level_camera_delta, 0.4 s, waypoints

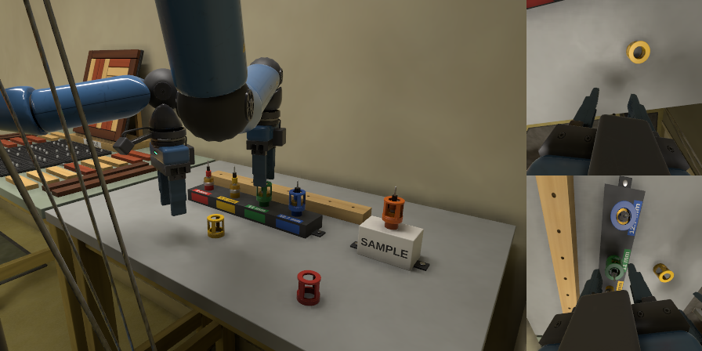R 3 255 802, 0 100 0, -33 0 -95, 48. L -180 275 692, 0 100 0, 53 0 -85, 54. Base. Camera 1203, 0 30 95, 100 0 0

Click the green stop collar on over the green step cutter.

R500516500500499500500 L500499500 B500500500
